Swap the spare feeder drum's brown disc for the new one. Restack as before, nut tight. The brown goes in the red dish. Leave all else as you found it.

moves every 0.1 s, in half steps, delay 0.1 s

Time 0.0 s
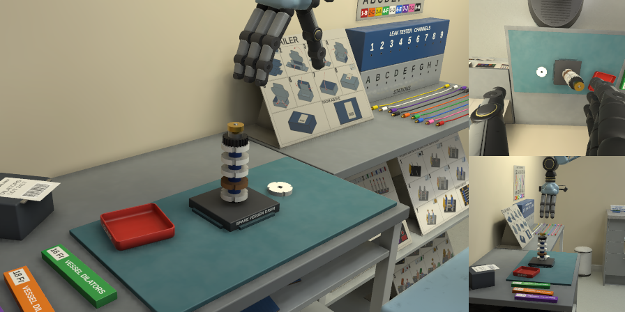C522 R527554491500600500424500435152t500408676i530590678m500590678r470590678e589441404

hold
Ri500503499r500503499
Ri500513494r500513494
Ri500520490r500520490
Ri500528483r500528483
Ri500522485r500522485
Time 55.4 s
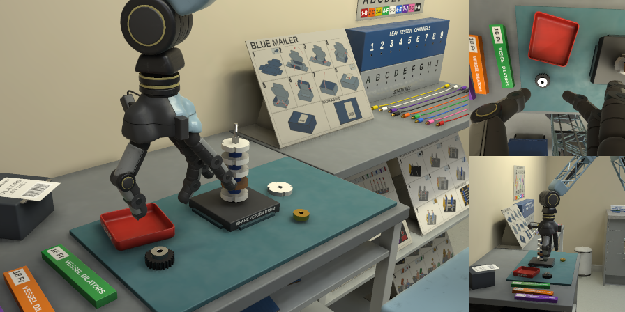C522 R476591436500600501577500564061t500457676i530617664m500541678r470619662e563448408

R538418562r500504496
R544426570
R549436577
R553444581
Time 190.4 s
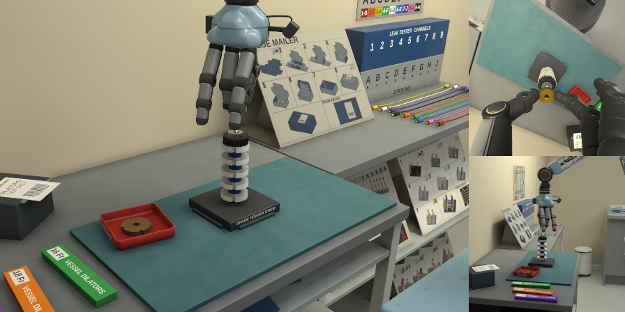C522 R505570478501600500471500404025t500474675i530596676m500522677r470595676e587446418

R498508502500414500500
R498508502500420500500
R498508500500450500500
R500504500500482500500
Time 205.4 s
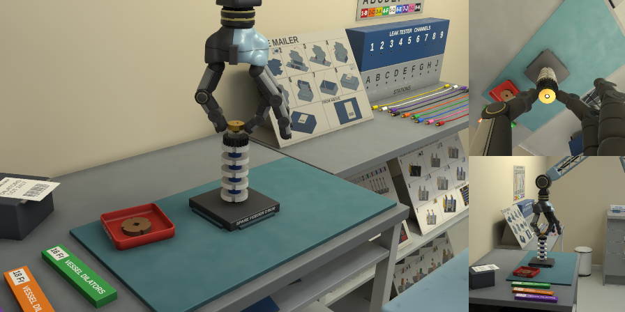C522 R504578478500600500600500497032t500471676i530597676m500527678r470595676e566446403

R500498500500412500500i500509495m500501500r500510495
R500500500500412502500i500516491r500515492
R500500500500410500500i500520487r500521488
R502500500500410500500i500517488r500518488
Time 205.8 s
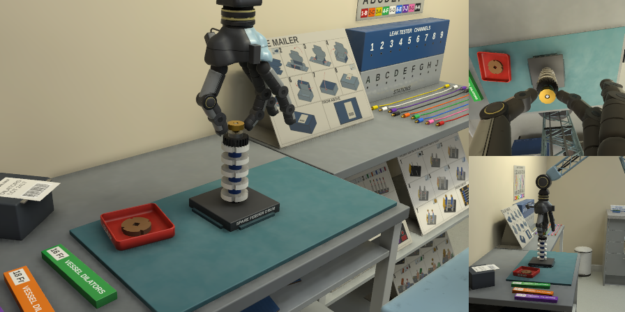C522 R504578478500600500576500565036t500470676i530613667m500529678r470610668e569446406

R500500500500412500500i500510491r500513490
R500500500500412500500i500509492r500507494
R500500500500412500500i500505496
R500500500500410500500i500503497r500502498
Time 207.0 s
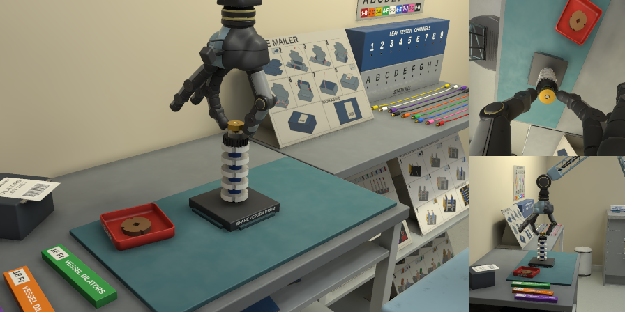C522 R504579478500600500415500552036t500470676i530625657m500529678r470625657e576446413

R500498500500412500500
R500500502500412500500
R500500502500412500500
R500500500500412500500
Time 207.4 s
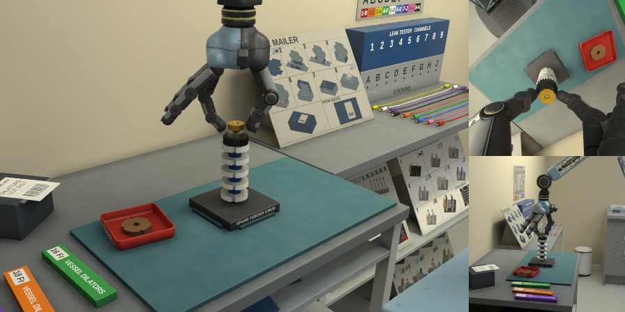C522 R504578478500600500402500481036t500470676i530625657m500529678r470625657e579446416

R500498500500412500500
R500500500500410500500
R500500500500410500500
R500500500500412500500
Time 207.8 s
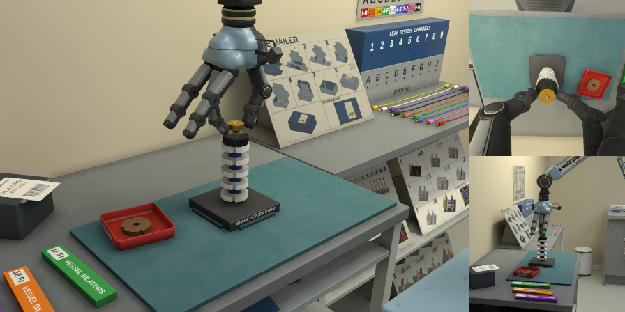C522 R504578478500600500434500425036t500470676i530625657m500529678r470625657e582447419

R502500500500412500500
R500500500500410500500e520506524
R500500502500408500500
R500498502500408500500
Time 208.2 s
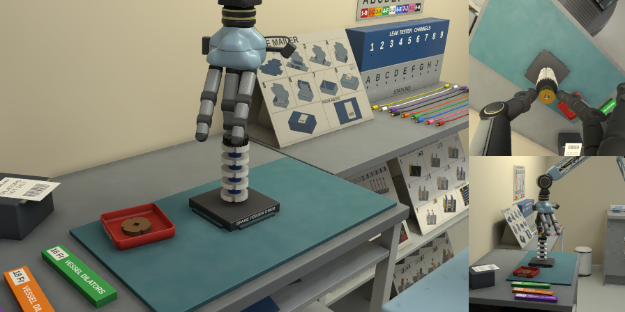C522 R504578478500600500486500401036t500470676i530625657m500529678r470625657e585448422

R500500500500408500500
R500500498500434500500
R500500500500472500500
hold
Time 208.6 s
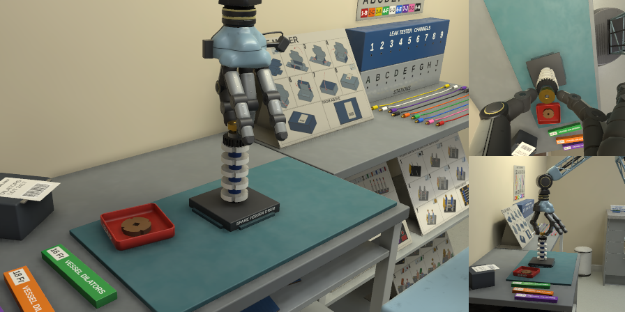C522 R504578478500600500540500408036t500470676i530625657m500529678r470625657e589449426

R500500500
Rt500501500
Rt500504500m500496500
R500500498t500508500m500492500
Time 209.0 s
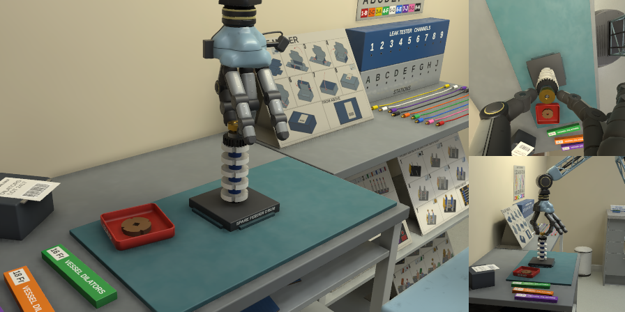C522 R504578478500600500540500408034t500470676i530625657m500528678r470625657e589449427

R500502498t500505500m500490500
Rt500501500m500499500
Rt500508497i500496503m500489496r500497503
Rt500515494i500493506m500478491r500493506
R500500500500526500500t500520492i500493506m500472487r500493506
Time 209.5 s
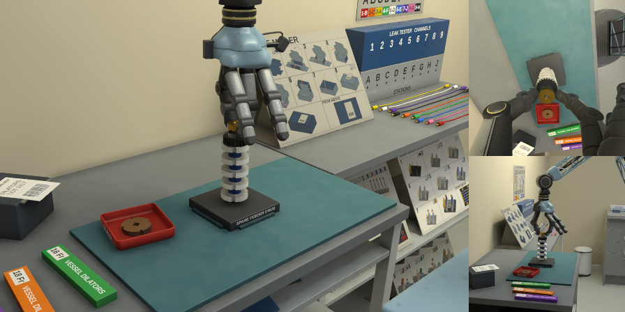C522 R504579478500600500540500408027t500473676i530623658m500524678r470624658e589449427

R500500500500564500500i500492506r500492506
R500500498500588500500t500519493i500492506m500472488r500492506
R500498498500594500500i500492505r500492506
R498500500500592500500i500492505r500492505
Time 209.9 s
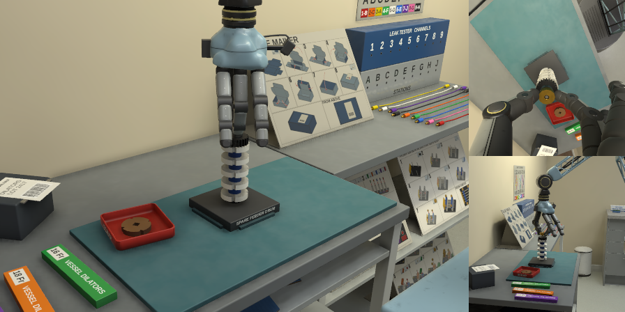C522 R504579478500600500502500400025t500475675i530614665m500523677r470615665e586448424

R498500500500590500500i500492505r500492505
R500500500500590500500i500492505r500492505
R500500500500590500500i500492505r500492505
R500500500500590500500i500492504r500492504
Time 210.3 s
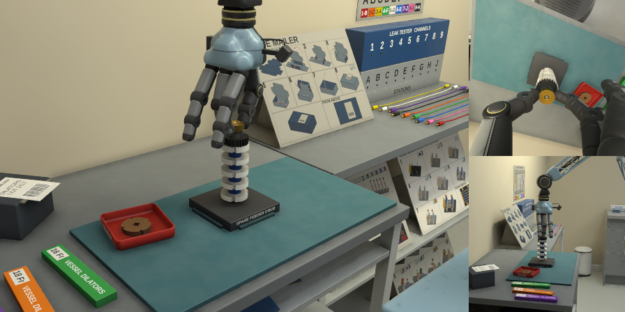C522 R504579478500600500440500420025t500475675i530605671m500523677r470605671e582447420

R500500500500590500500i500492504
R500500500500592500500
R500500500500592500500r500496501
R500500500500590500500
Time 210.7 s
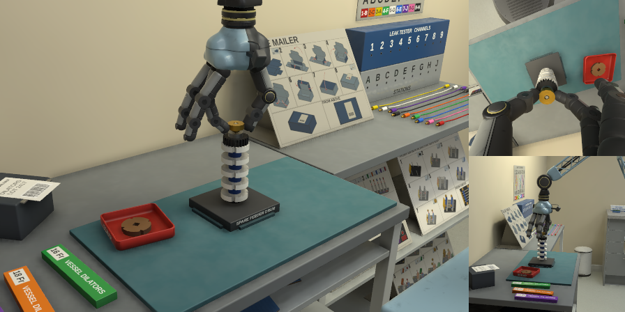C522 R504579478500600500403500475025t500475675i530596676m500523677r470597675e579446416

R500500500500590500500
R500500500500590500500
R502500500500590500500
R502500500500590500500
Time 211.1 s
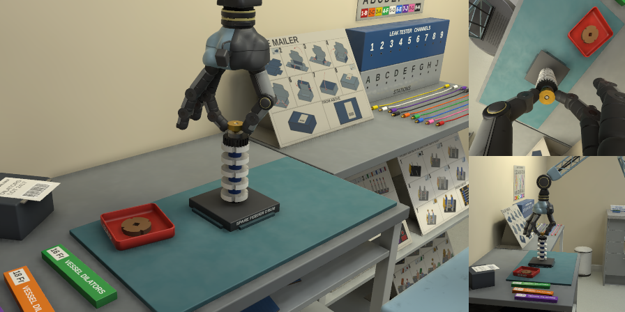C522 R504579478500600500412500547025t500475675i530595676m500523677r470594676e576446413

R502500500500592500500
R502500500500590500500
R502502500500590500500
R502502498500590500500
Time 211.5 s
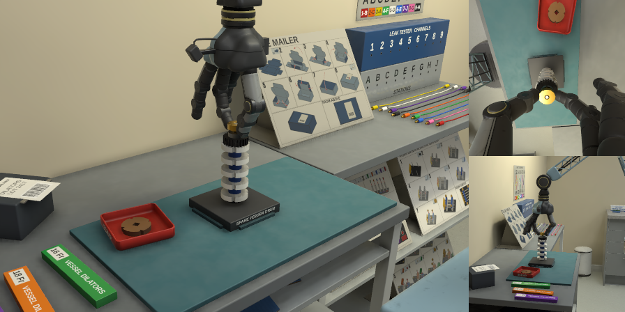C522 R504579478500600500453500588025t500475675i530595676m500523677r470594676e574446411

R502500498500590500500
R500502498498592500500
R500502498498592500500
R500502498500590500500
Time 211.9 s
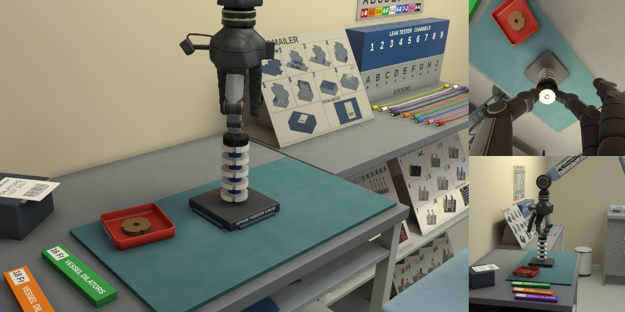C522 R504579478500600500518500598025t500475675i530595676m500523677r470594676e571446408

R500502498500590500500
R500502498500590500500
R500502498500590500500
R500502498500590500500e492502495
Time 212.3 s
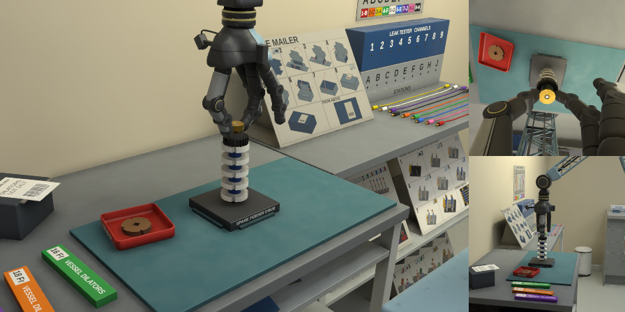C522 R504579478500600500575500567025t500475675i530595676m500523677r470594676e569446406

R500502498498590500500
R500502498498590500500
R500502498500592498500
R500502498500578498500
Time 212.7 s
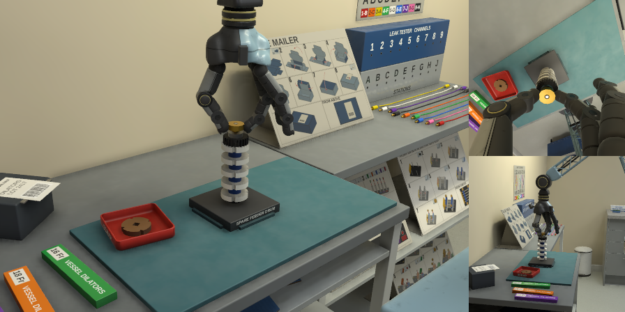C522 R504579478500600500600500498024t500475675i530595676m500523677r470594676e566446404

R500502498500542500500
hold
R500502498500500500500
R500502498
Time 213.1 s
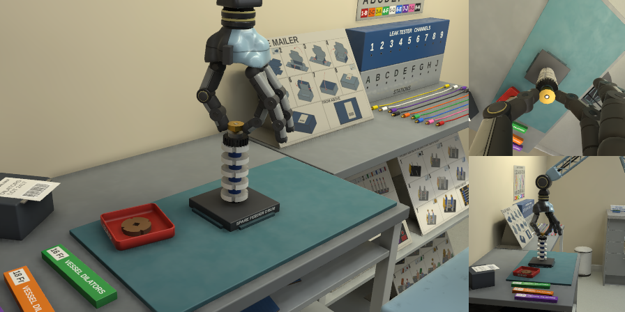C522 R504579478500600500596500470024t500475675i530595676m500523677r470594676e565446403

hold
Rt500511496m500483494
R500500498t500502499m500497499
Rt500499500m500501500
R500500498
R500500498500494500500t500499500
R500500500500486500500m500501500
R500500500500470500500t500498500i500504498m500503500r500504498
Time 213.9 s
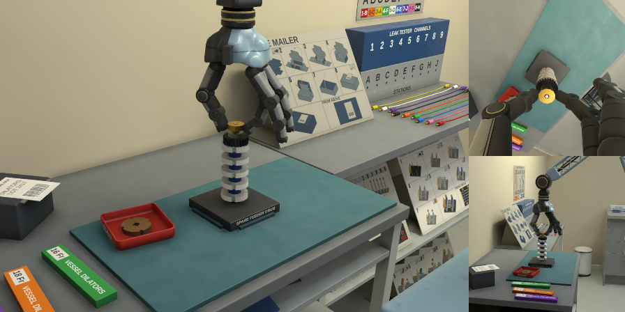C522 R504579478500600500596500472029t500473675i530595676m500525678r470594676e565446403

R500500500500442500500t500498500
R502500500500420500500
R502498500500412500500i500510495r500510495
R500498500500410500500t500499500i500517490r500518490
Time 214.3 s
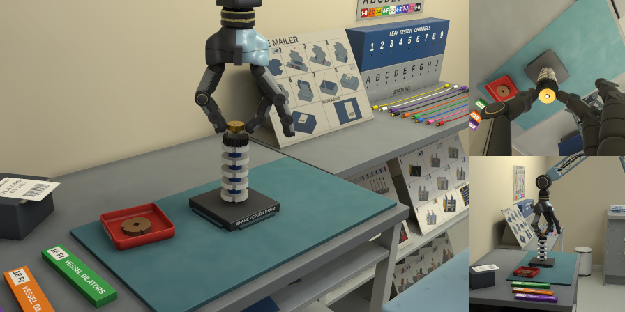C522 R504579478501600500598499518034t500471676i530599674m500528678r470598674e567446405

R500500500500410500500t500499500i500519488
R500500500500412500500i500516489r500513491
R502500500498412500500i500510492r500511492
R502500500498410500500i500506495r500509493
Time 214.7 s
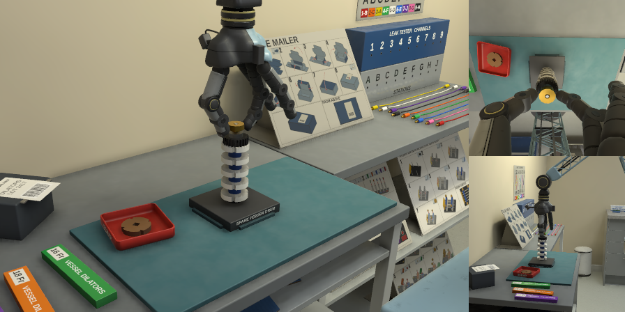C522 R504579478500600501567499574035t500470676i530620661m500528678r470616663e570446407

R500500502500410502500r500506495
R500500500500412502500i500502498
R500498500500412500500
R500500500500412500500r500501499
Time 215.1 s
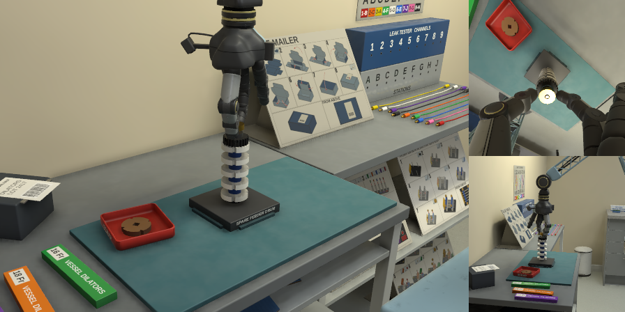C522 R504579478500600500516500599035t500470676i530624658m500528678r470624658e572446409

R500500500500412500500i500501499
R502500500500412500500
R502500500500410500500
R500500500500410500500
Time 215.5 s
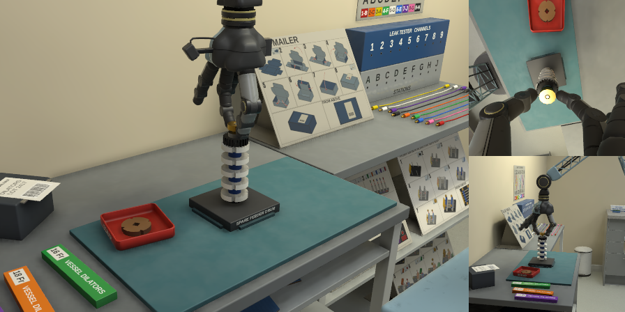C522 R504579478500600500452500588035t500470676i530624657m500528678r470624657e574446411

R500498500500412500500
R500498500500412500500
R500500500500412500500
R500500500500412500500e516502520
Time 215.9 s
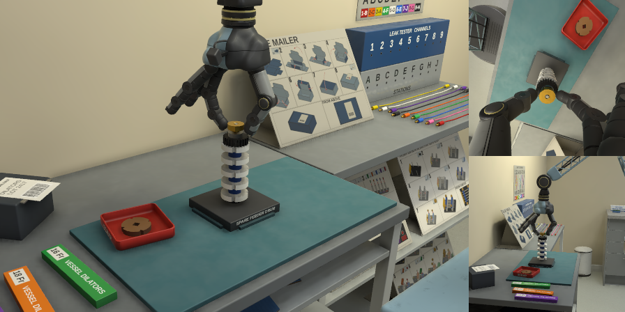C522 R504579478500600500408500540035t500470676i530624657m500528678r470625657e576446413

R500500500500412500500
R502500502500412500500
R502500500500410500500
R500500500500410500500
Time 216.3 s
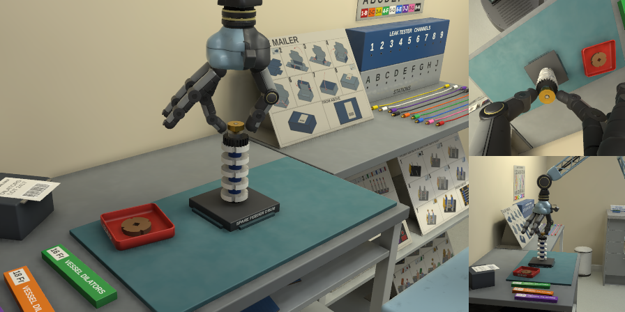C522 R504579478500600500405500468035t500470676i530624657m500528678r470625657e580446417

R500500500500412500500
R500500502500412500500
R500500500500412500500
R500498500500410500500
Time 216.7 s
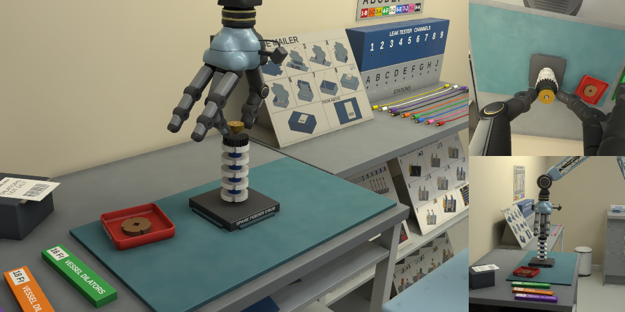C522 R504579478500600500444500417035t500470676i530624657m500528678r470625657e583447421

R500498500500408500500
R500500502500408500500
R502500502500408500500
R500500500500414500500
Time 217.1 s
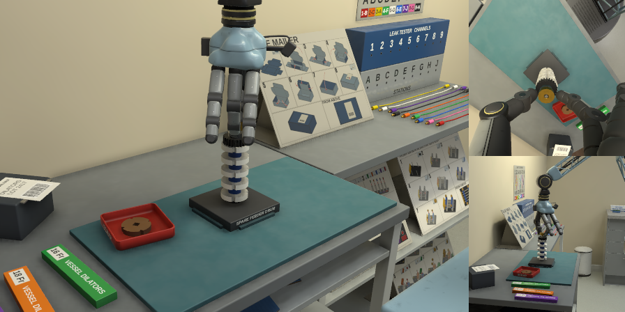C522 R504579478500600500508500400035t500470676i530624657m500528678r470625657e587448425

R500500500500446500500
R500500500
R500500500500498500500
hold
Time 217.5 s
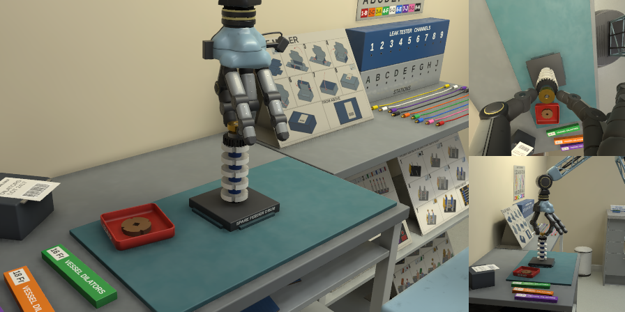C522 R504579478500600500540500409035t500470676i530624657m500528678r470625657e588449426

Rt500501500m500499500
Rt500505500m500496500
R502502500t500508500m500492500
Rt500504500m500498500
Rt500504499i500498502m500493498r500498502
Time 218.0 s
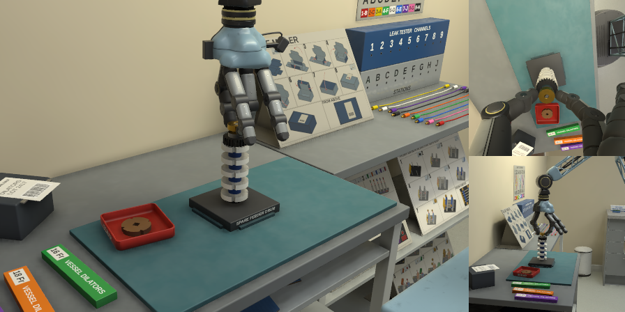C522 R504579478500600500540500408028t500473676i530624657m500525678r470625657e588449426

R500500500t500511496i500493506m500482493r500494505
R500500500500506500500t500518493m500473488r500493506
R500500500500538500500i500492506m500474489r500492506
R500500500500574500500t500519493i500492506m500472489r500492506
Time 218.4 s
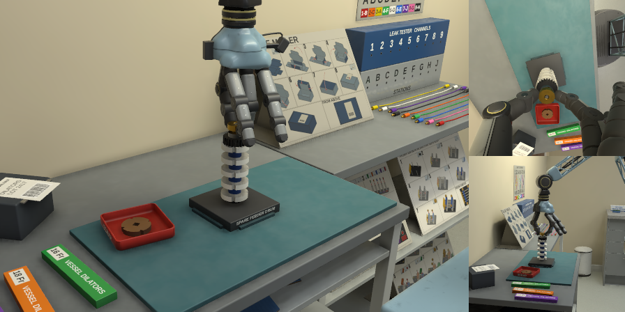C522 R504579478500600500539500408026t500474676i530619661m500523677r470620661e588449426

R498500498500592500500i500492506r500492506
R500500500500592500500i500492505r500492505
R500500500500590500500i500492505r500492505
R500500500500590500500i500492505r500492505
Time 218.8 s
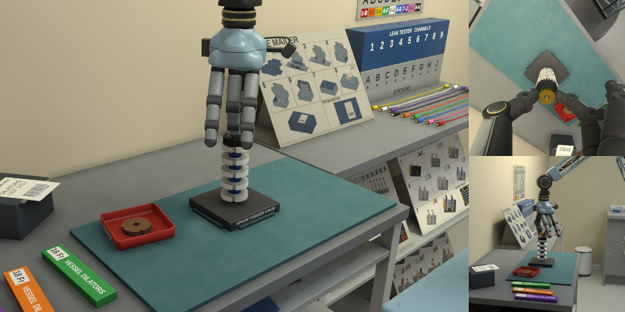C522 R504579478500600500480500402025t500475675i530610668m500523677r470611668e584448422

R500500500500590500500i500492505r500492505
R500500500500590500500i500492504r500492504
R500500500500590500500r500492504
R500500500500592500500
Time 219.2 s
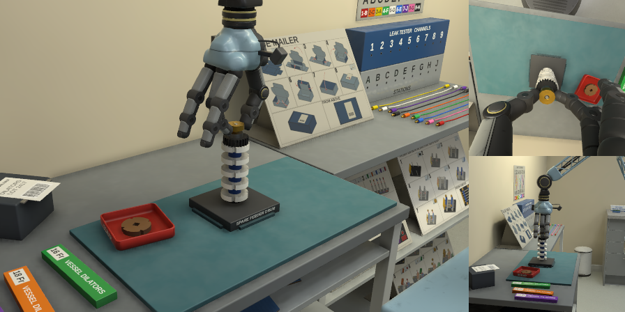C522 R504579478500600500419500441025t500475675i530599674m500523677r470600674e580447418

R500500500500592500500i500496502r500496502
R500500500500590500500
R500500500500590500500
R500500500500590500500
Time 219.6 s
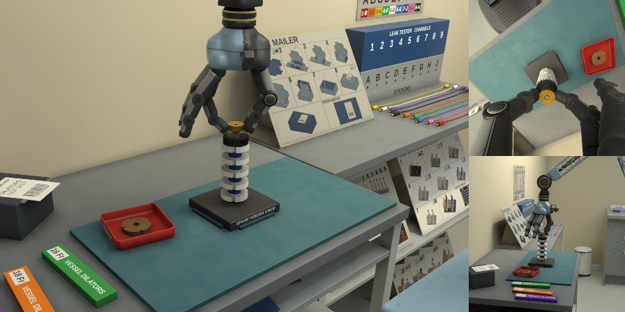C522 R504579478500600500400500496025t500475675i530596676m500523677r470595676e578446415

R500500500500590500500
R500500500500590500500
R502502500500592500500
R502502500498590500500
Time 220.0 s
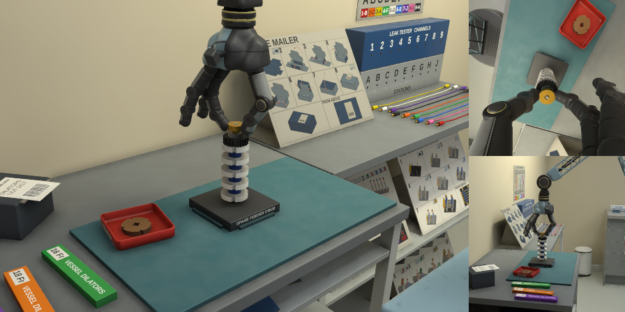C522 R504579478500600500419500559025t500475675i530594677m500523677r470595676e575446412

R502500500498590500500
R500502500500590498500
R500502500500590498500
R500500500500592500500
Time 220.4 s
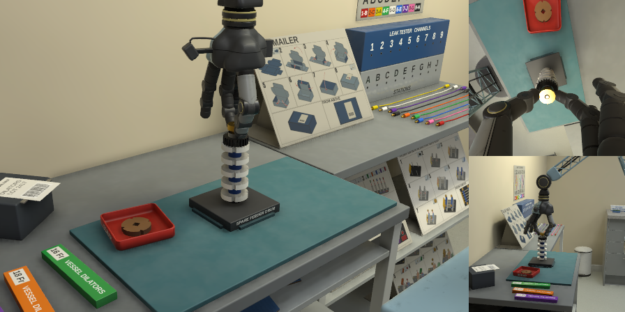C522 R504579478500600500481500598025t500475675i530594677m500523677r470595676e572446410

R500500500500592500500
R500502498500590500500
R500502498500590500500e495500493
R500502498500590500500
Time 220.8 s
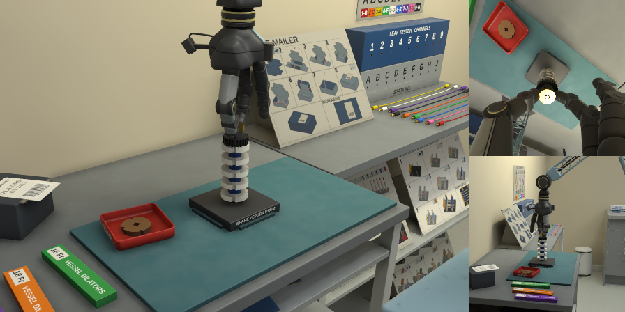C522 R504579478500600500546500589025t500475675i530594677m500523677r470595676e570446407

R500502500500590500500
R500502500500590500500
R502502498500590500500
R500502498498592500500
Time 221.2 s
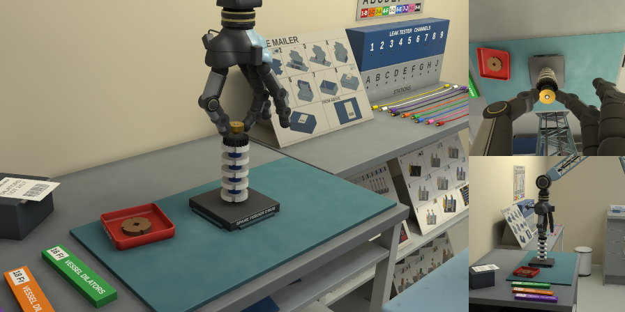C522 R504579478500600500587500549025t500475675i530594677m500523677r470595676e568446406

R500502498498592500500
R500502500500590500500
R502502498500566500500
R502502498500532500500
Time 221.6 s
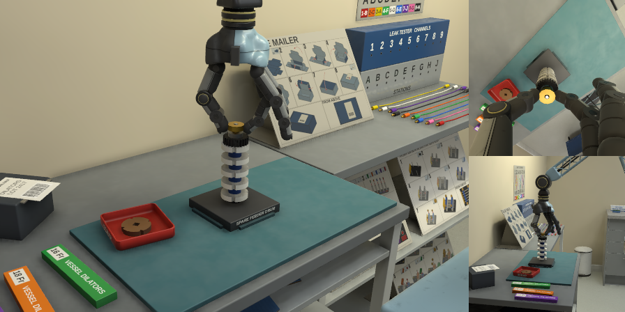C522 R504579478500600500599500485025t500475675i530594677m500523677r470595676e565446403

hold
hold
Rt500517494m500474489
R500500498t500508498m500487496
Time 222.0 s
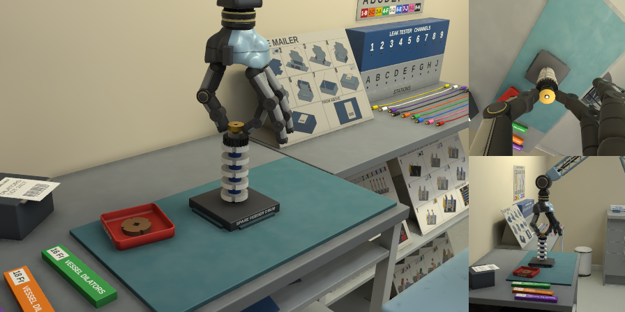C522 R504579478500600500596500470025t500475676i530594677m500523677r470595676e565446403

Rt500499500m500499500
Rm500501500
R500500498500496500500
R500500500500488500500t500500499
R502500500500476500500t500499500m500501500
R502500500500450500500t500498500m500502500
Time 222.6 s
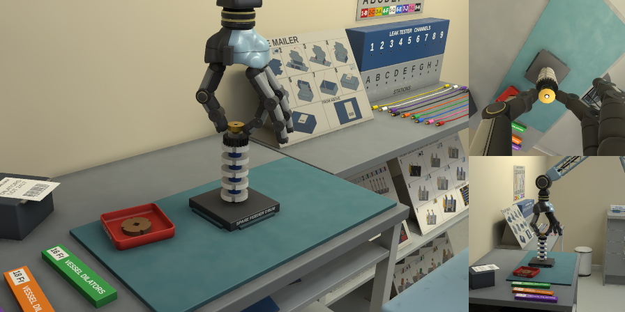C522 R504579478500600500597500476029t500473675i530594677m500525678r470595676e565446403

R500498500500424500500
R500498500500412500500
R500500500500412500500t500499500i500510495m500501500r500510495
R500500500500412500500t500499500i500517491m500501500r500519490
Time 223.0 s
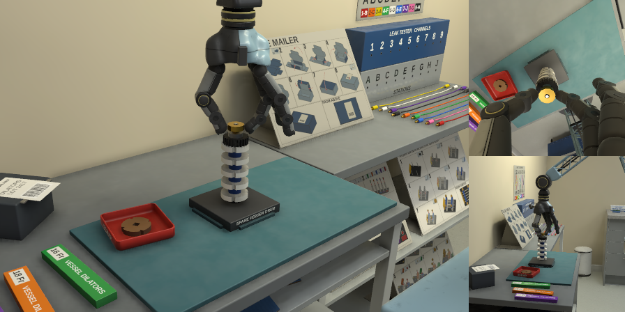C522 R504579478500600500598500522032t500471676i530594677m500527678r470595676e567446405

R500500500500412500500t500499500i500523486r500520488
R500500500500412502500t500499500i500519487m500501500r500515490
R500500500500414502500i500512491r500510491
R502498500500414500500t500499500i500507494r500511491
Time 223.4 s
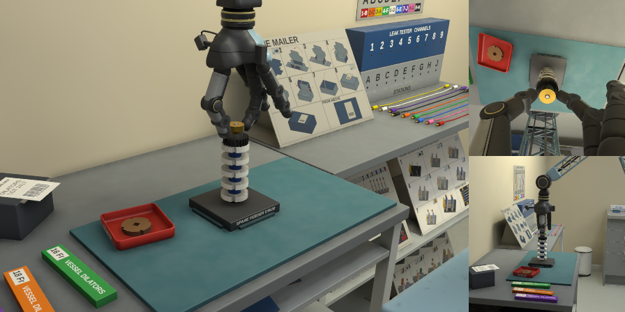C522 R504579478500600500564500576034t500470676i530617664m500528678r470614666e569446407

R502500500500414500500i500504496r500509492
R500500500500412500500
R500500500500412500500i500504496
R500500500500414500500
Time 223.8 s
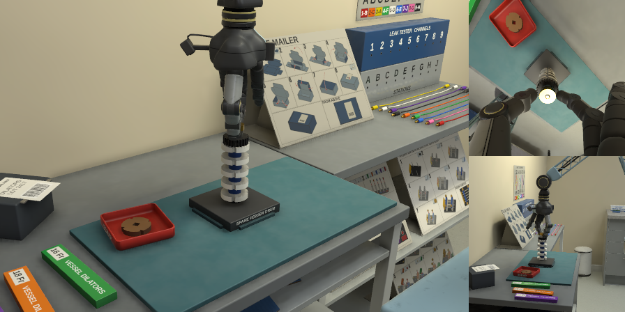C522 R504579478500600500506500600035t500469676i530620661m500528678r470622659e572446409

R500500500500414500500i500505496
R500500502500412500500i500505496
R502500502500412500500
R502500500500410500500i500501499
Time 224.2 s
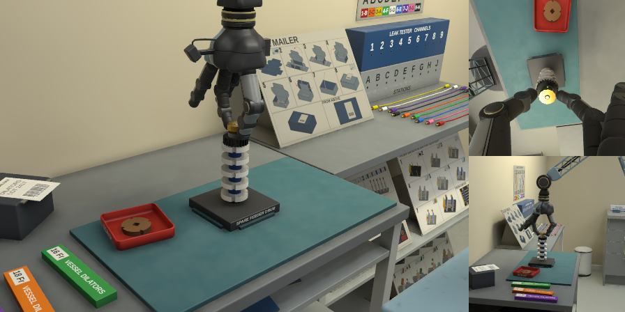C522 R504579478500600500445500583035t500469676i530624658m500528678r470622659e574446411

R500498498500410500500i500501499
R500498500500410500500e516502518
R500500500500410500500
R502500502500410500500
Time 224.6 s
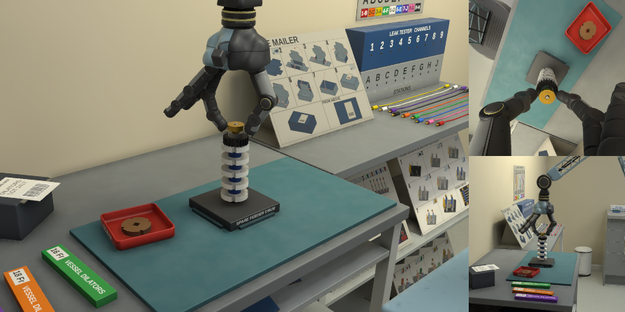C522 R504579478500600500403500524035t500469676i530623658m500528678r470622659e578446415

R500500500500410500500
R500500500500410500500
R500500500500410500500
R500498500500410500500
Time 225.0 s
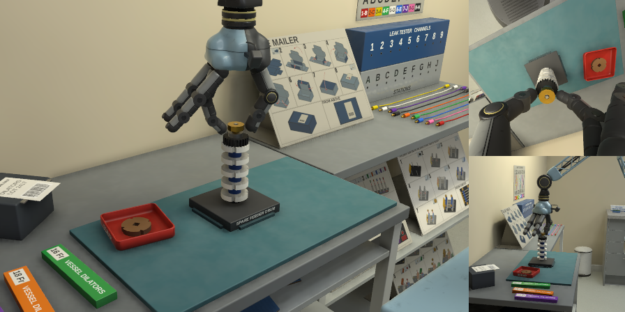C522 R504579478500600500406500466035t500469676i530623658m500528678r470622659e580446417

R500500500500408500500
R502500500500408500500
R502500502500410500500
R500498500500410500500
